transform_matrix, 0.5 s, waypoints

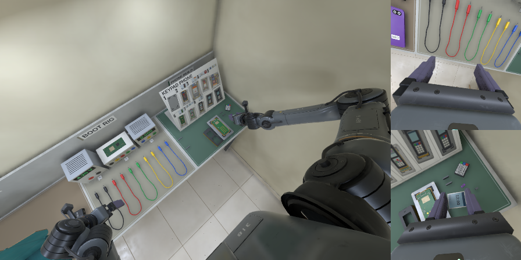R 402 -525 81, 60 -21 -77, -32 -95 0, 43. L 370 269 227, 12 -10 -99, 9 -99 11, 94. Base. Head -40 66. Camera 206 -38 891, 31 -26 -91, -64 -77 0
right matrix: 0.732 -0.321 0.601 0.402 -0.247 -0.947 -0.205 -0.525 0.635 0.002 -0.772 0.081; gripper: 0.043
left matrix: 0.988 0.086 0.125 0.370 0.099 -0.990 -0.101 0.269 0.115 0.113 -0.987 0.227; gripper: 0.094
base: 0.000 0.000 0.000
head: -0.693 1.150

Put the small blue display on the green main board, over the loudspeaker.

right matrix: 0.770 0.047 0.636 0.407 0.035 -0.999 0.032 -0.509 0.637 -0.002 -0.771 0.080; gripper: 0.040
left matrix: 0.989 0.086 0.124 0.370 0.098 -0.990 -0.101 0.269 0.115 0.112 -0.987 0.228
head: -0.689 1.150
